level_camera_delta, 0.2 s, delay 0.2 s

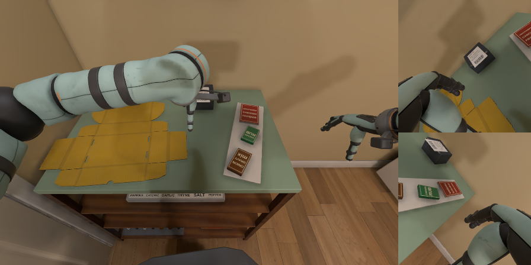R 371 362 293, 0 100 0, -13 0 99, 81, tips 13 -10 103, 18 89 104, 3 90 105. L -26 327 357, 0 100 0, 13 0 -99, 81, tips 13 10 103, 18 -89 104, 3 -90 105. Base. Camera 564, 1 75 67, 100 -1 0

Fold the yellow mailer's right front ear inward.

R501522501500500500500 L502521501500500500500 B500500500
